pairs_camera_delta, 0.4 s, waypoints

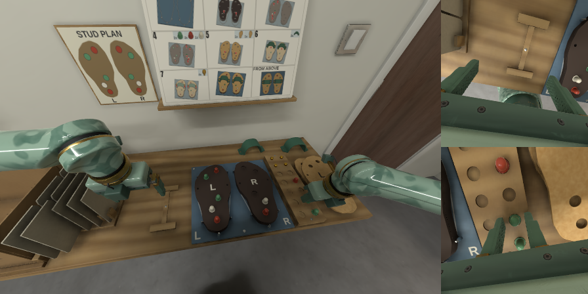R 309 176 507, -4 54 84, 99 -10 11, 32. L -222 130 405, -1 63 77, 99 -11 10, 110. Base. Head 0 43. Camera 508, 0 -74 -68

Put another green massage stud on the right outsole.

R: position x=+0 y=+4 z=+3 rotation rx=+0.2 ry=+0.3 rz=-0.2 | L: position x=+0 y=+0 z=+0 | base forward=+0 left=+0 turn_left=+0.0 | head pan=-0.1 tilt=+0.0
